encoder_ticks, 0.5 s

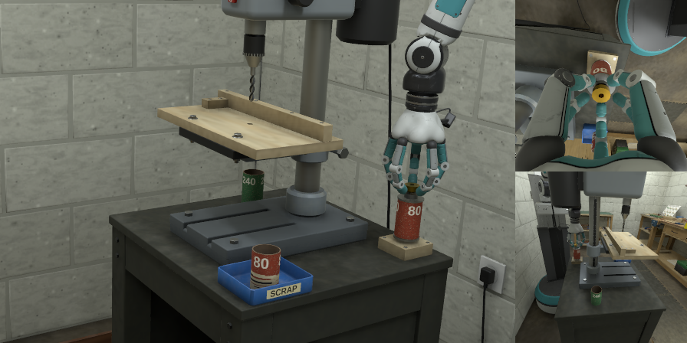R joints -16 34 126 1 20 -101, 451 110 139, 0 0 -100, -44 90 0, 40, tips 0 -28 146, 27 -9 146, 16 23 146, -16 23 146, -27 -9 147. Torso joints 780. Camera -208 1484 575, 58 -77 -28, -79 -61 5
1871,2433,3484,2055,2273,899,40,0,-28,146,27,-9,146,16,23,146,-16,23,146,-27,-9,147,780

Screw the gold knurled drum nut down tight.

1873,2432,3483,2062,2275,214,27,0,-21,146,20,-7,146,12,17,146,-12,17,146,-18,-6,147,780
